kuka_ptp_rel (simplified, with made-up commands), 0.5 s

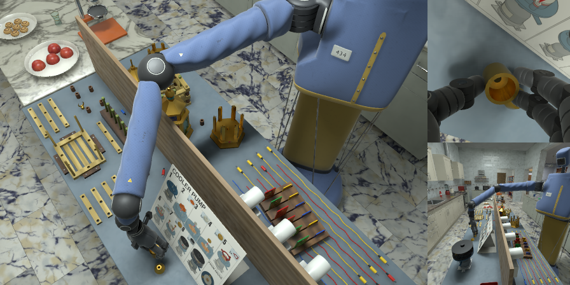R joints 87 43 -114 60 -62 21 21, 909 -489 861, 0 20 -98, 0 98 20, 31, tips 0 -27 176, 15 26 178, -15 25 178. Torso joints 815. Base. Camera 1217 -123 2202, -52 -20 -83, -36 93 0

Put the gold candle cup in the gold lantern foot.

PTP_REL {A1 0.58, A2 0.21, A3 0.18, A4 0.36, A5 -0.67, A6 -0.01, A7 -0.01}
GRIP(15.6)
